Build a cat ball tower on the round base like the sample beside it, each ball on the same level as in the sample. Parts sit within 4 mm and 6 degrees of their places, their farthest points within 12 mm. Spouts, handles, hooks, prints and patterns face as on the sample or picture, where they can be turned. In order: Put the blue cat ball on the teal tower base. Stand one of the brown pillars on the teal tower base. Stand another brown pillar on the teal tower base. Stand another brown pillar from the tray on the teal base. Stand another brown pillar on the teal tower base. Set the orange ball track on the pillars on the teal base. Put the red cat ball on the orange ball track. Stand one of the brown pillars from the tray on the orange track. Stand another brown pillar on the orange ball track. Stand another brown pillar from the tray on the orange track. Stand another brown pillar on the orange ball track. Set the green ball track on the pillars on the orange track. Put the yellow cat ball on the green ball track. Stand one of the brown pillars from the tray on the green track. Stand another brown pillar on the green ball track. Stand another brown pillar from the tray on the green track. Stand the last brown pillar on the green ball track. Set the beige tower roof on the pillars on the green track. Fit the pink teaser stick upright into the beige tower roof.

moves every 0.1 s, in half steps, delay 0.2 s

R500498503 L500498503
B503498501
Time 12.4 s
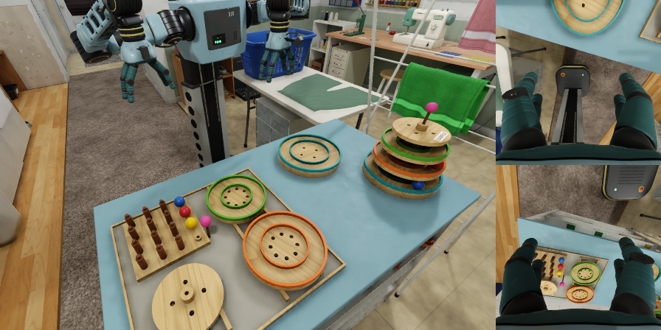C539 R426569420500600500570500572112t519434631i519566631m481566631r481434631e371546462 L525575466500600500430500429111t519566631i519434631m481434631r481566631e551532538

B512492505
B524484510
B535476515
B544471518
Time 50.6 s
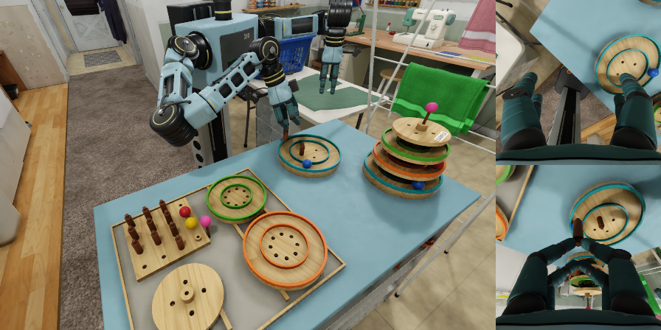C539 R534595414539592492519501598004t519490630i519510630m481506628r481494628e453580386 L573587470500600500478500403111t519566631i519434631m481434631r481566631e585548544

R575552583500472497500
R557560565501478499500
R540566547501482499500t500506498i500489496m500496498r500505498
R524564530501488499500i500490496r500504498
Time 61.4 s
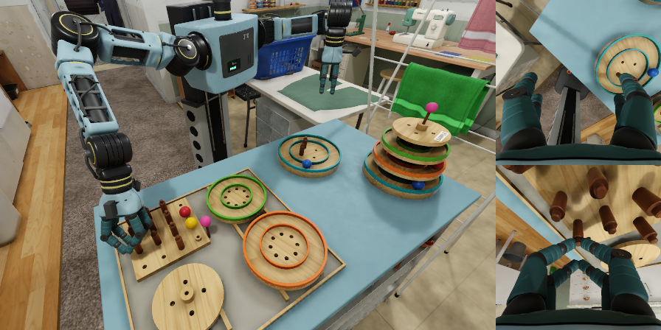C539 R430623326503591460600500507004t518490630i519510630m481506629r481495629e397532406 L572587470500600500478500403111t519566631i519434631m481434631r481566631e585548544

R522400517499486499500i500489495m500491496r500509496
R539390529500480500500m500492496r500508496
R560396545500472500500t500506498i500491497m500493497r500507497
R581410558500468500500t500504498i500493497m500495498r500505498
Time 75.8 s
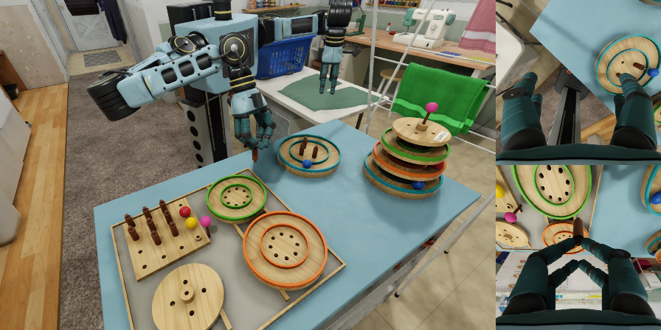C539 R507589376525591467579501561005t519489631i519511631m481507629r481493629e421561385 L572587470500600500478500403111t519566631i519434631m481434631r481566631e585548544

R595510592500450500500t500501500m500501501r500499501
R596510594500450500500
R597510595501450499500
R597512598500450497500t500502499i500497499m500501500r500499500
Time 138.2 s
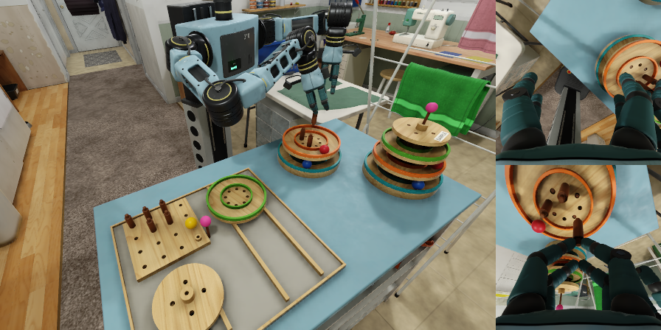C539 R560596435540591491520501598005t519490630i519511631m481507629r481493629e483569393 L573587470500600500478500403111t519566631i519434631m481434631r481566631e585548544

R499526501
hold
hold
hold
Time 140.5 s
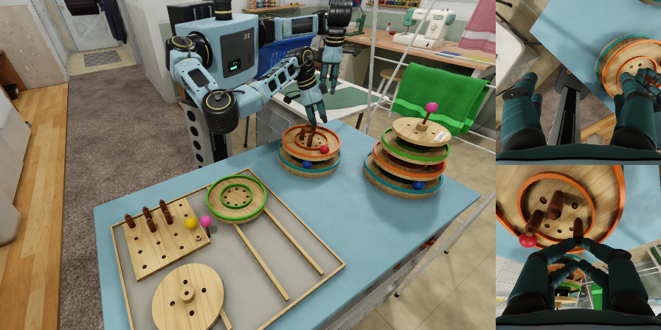C539 R561607435540591492519500598005t519490631i519511631m481507628r481493629e480575394 L573587470500600500478500403111t519566631i519434631m481434631r481566631e585548544

R503526500i502492497
R501522499t500507498i502489496m500495498r500505498
Rt500507497i502488495m500494497r500506497
R503522497t500505498i500492497m500497498r500503498
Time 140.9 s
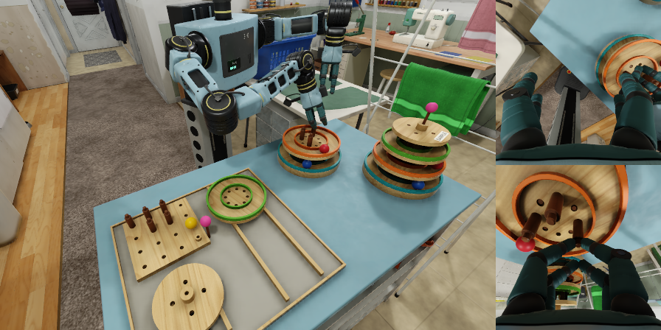C539 R561610435540591492519500598004t518490630i519510630m481507629r481494629e480576394 L572587471500600500478500403111t519566631i519434631m481434631r481566631e585548544

Rt501504499i500494498m500499499r500501499
R500514497m500499500
R496500499
R493492498
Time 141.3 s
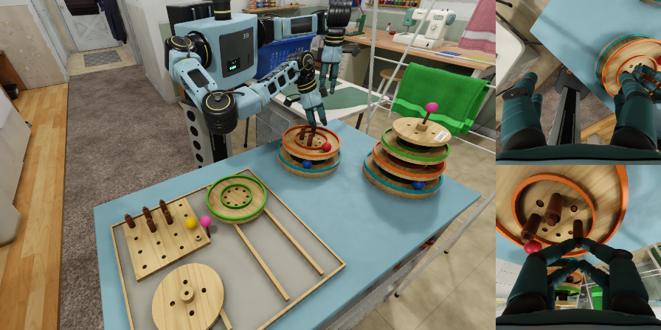C539 R561610435540591492519500598004t518490629i519511629m481507628r481493628e480577394 L572587471500600500478500403111t519566631i519434631m481434631r481566631e585548544

hold
Ri500492498
R496496501t500505498i500491497m500497498r500503499
Rt500506498i500489496m500495498r500505499
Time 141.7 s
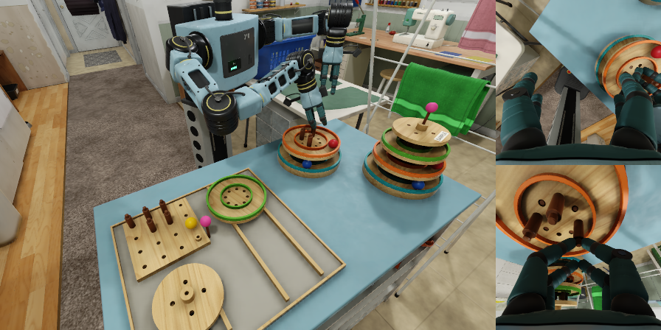C539 R561609435540591492519500598005t519490630i519511630m481507629r481493628e480576394 L573587470500600500478500403111t519566631i519434631m481434631r481566631e585548544

Rt500507497i500488495m500494497r500506498
Rt500508497i500487495m500493497r500507497
Rt500509496i500486494r500508496
Rt500508497i500488495m500494497r500506497
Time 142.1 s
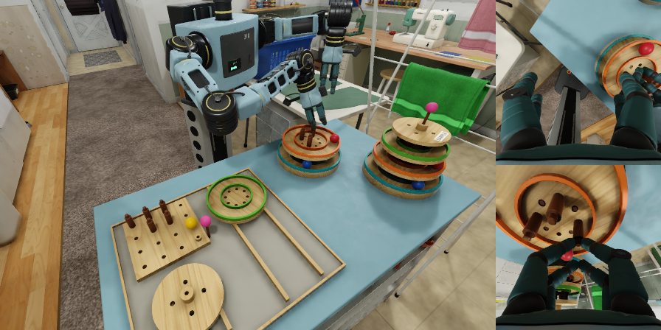C539 R561609435540591492519500598005t519490630i519510630m481506629r481494629e480576394 L573587470500600500478500403111t519566631i519434631m481434631r481566631e585548544

Rt500507497i500490495m500496498r500504498
Rt500506498i500491496m500497499r500503499
Ri500492497r500502499
Rt500505498m500498499
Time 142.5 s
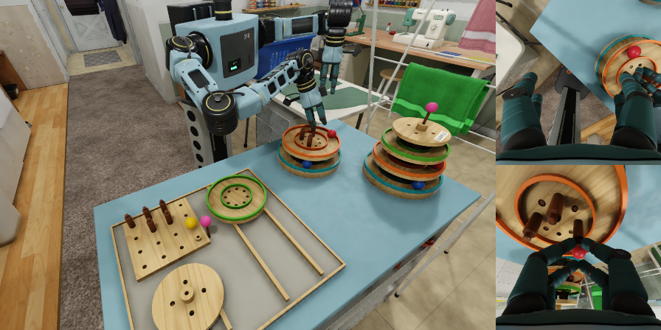C539 R561609435540591492519500598004t519490630i519510631m481507629r481494629e480576394 L573587470500600500478500403111t519566631i519434631m481434631r481566631e585548544

Rr500502499
Rt500504499i501493498m500499500r500501500
hold
Ri501494498r500501500
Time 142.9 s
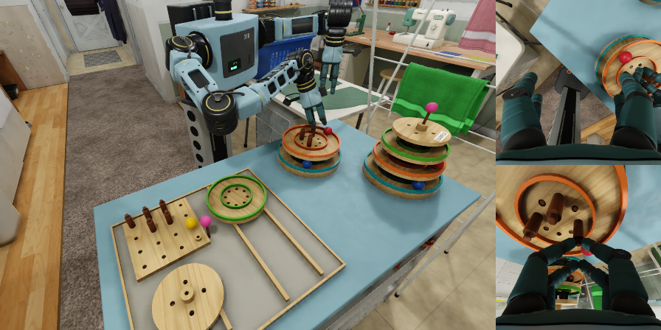C539 R561609435540591492519500598005t519490631i519511631m481507629r481494629e480576394 L573587470500600500478500403111t519566631i519434631m481434631r481566631e585548544

Rt500503499i501495498m500501500r500499500
Rt500502499i501496498r500498500
Ri501497499m500502501r500498501
Ri501497499m500502501r500498501
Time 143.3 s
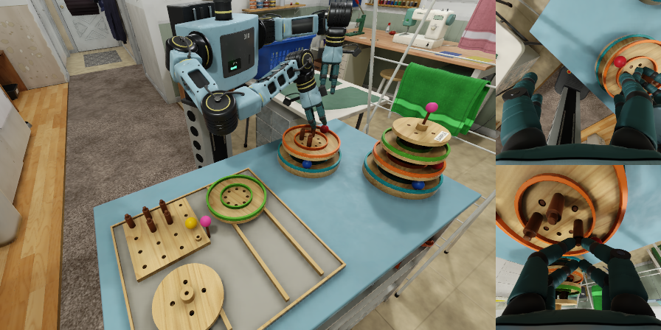C539 R561609435540591492519500598005t519489631i519511631m481508629r481493629e480576394 L573587470500600500478500403111t519566631i519434631m481434631r481566631e585548544

Ri501497499
Ri501497499
Ri501497499
Rt500502499i501497499
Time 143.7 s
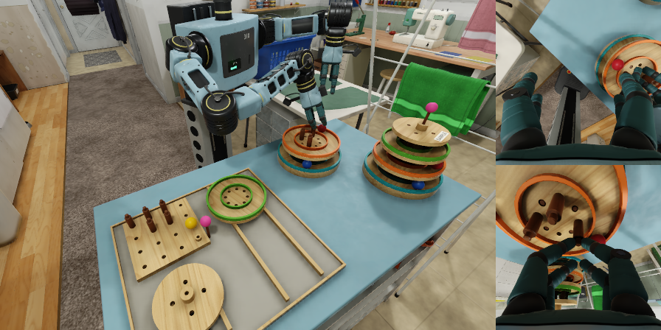C539 R561609435540591492519500598006t519489631i519511631m481509630r481491630e480576394 L573587470500600500478500403111t519566631i519434631m481434631r481566631e585548544

Ri501497499
Ri501497499
Ri501496498
Rt500503499i501495498m500499499r500501499
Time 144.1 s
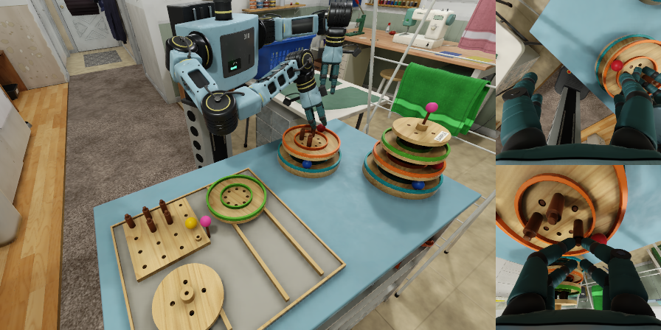C539 R561609435540591492519500598006t519489631i519511631m481510630r481491630e480576394 L573587470500600500478500403111t519566631i519434631m481434631r481566631e585548544

Ri501495498
Rt500502500i501497499m500499500
R499496501t500501500i500499500m500501501r500499501
R497486500t500498500i500502500m500503501r500497501
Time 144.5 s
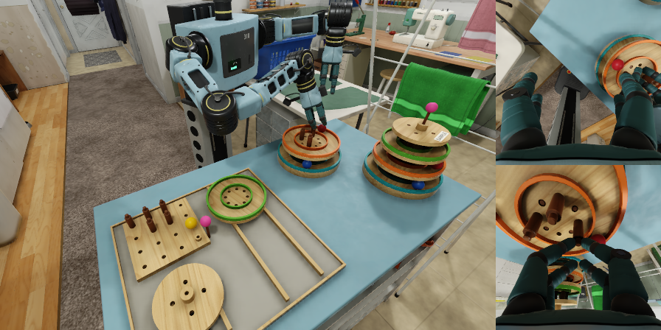C539 R561609435540591492519500598006t519489631i519511631m481509629r481492629e480576394 L573587470500600500478500403111t519566631i519434631m481434631r481566631e585548544

R497470500t500496500i500504500m500505501r500495501
R489454491t500493499i500507499m500507500r500492500
R475450474500504500500t500494500i500506500m500507501r500493501
R456456451500508500500m500505500
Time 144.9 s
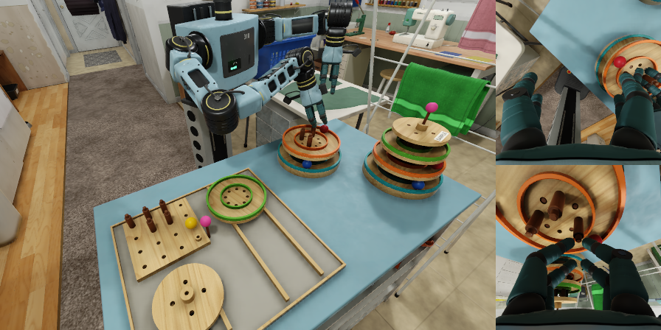C539 R561606435540591492519500598011t519487631i519513631m481512631r481489630e480575394 L573587470500600500478500403111t519566631i519434631m481434631r481566631e585548544

R433468425500516500500r500497500
R415480407500524500500m500502500r500498500
R403492397501530501500
R397502394500532503500
